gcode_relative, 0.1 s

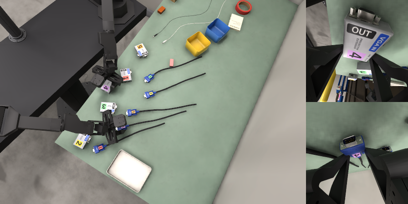R 539 -12 16, 34 53 -78, -81 59 5, 30. L 344 78 20, 9 -42 -90, 98 21 0, 49. Camera 732 -132 992, -16 30 -94, 78 63 7

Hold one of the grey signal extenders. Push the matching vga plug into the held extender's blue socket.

T1 G91 G1 X0.0 Y0.0 Z0.0 A0.0 B0.0 C0.0 S19.9
T2 G91 G1 X0.0 Y0.0 Z0.0 A0.0 B0.0 C0.0 S39.3
